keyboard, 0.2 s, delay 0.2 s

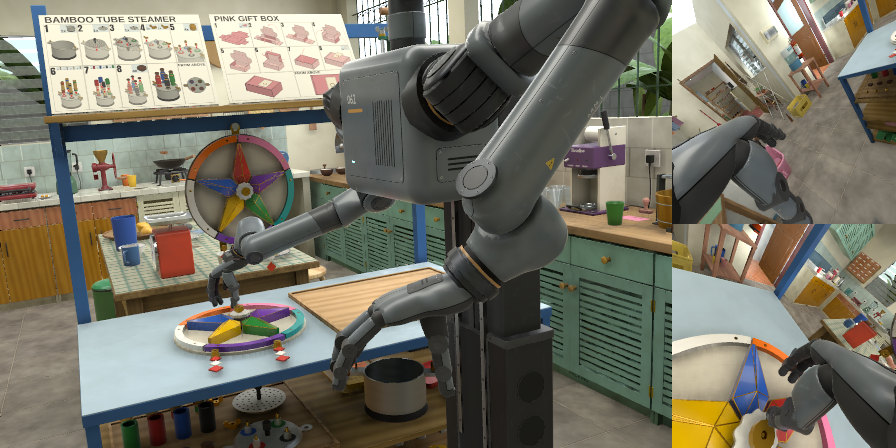R -334 487 1618, 0 100 0, -81 0 59, 46, tips 18 17 123, 27 80 124, 6 80 124, -13 40 67. L 46 298 657, -20 98 2, 98 20 -9, 96, tips 17 13 122, 29 -106 123, 6 -107 125, -18 -107 121. Base. Camera 1381, -1 18 98, 100 7 0

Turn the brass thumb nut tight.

R> d10 s5 z5 thumb 0 -2 0 B 0 0 -0.1
